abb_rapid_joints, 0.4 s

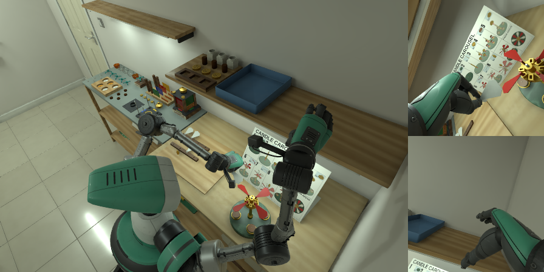R joints 128 39 -19 73 62 -96 25, 464 -303 677, 63 44 -64, 73 -5 68, 96, tips 15 -12 123, 21 106 124, 4 106 125, -13 107 122, -28 104 102. L joints 147 10 -102 102 91 -84 69, 456 -54 256, 12 30 -95, -97 23 -5, 0, tips 15 -39 125, 16 -54 126, 7 -44 66, -10 -42 59, -22 -41 54. Torso joints 192. Base. Camera -23 -514 1133, 43 58 -70, 75 -66 -9
T_ROB_R: MoveAbsJ [128.0,39.1,-19.3,73.0,62.4,-96.2,24.6], vmax, fine, tool0;
T_ROB_R: g_MoveTo 96.0;
T_ROB_R: Set_thumb [15.0,-12.0,123.1];
T_ROB_R: Set_index [21.1,105.7,124.2];
T_ROB_R: Set_middle [4.0,106.4,125.3];
T_ROB_R: Set_ring [-12.5,106.7,121.6];
T_ROB_R: Set_little [-28.2,104.4,102.2];
T_ROB_L: MoveAbsJ [147.4,10.5,-102.2,101.7,91.0,-84.1,69.3], vmax, fine, tool0;
T_ROB_L: g_MoveTo 0.0;
T_ROB_L: Set_thumb [15.2,-39.0,124.5];
T_ROB_L: Set_index [16.3,-53.7,126.1];
T_ROB_L: Set_middle [6.6,-44.4,66.5];
T_ROB_L: Set_ring [-10.4,-41.8,59.4];
T_ROB_L: Set_little [-21.5,-40.6,53.8];
Set_torso [191.7];
Set_base [0.0,0.0,0.0];

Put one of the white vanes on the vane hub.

T_ROB_R: MoveAbsJ [128.0,39.1,-19.3,72.9,62.4,-96.1,24.5], vmax, fine, tool0;
T_ROB_R: Set_index [21.1,105.6,124.3];
T_ROB_R: Set_middle [3.9,106.3,125.3];
T_ROB_R: Set_ring [-12.6,106.7,121.6];
T_ROB_L: MoveAbsJ [140.9,4.7,-95.7,98.3,87.8,-68.8,51.2], vmax, fine, tool0;
T_ROB_L: Set_thumb [16.1,-45.5,122.6];
T_ROB_L: Set_index [17.4,-46.6,123.9];
T_ROB_L: Set_middle [6.6,-44.4,66.3];
T_ROB_L: Set_ring [-10.6,-42.0,59.2];
T_ROB_L: Set_little [-21.1,-40.5,53.6];
Set_base [0.0,0.1,0.0];
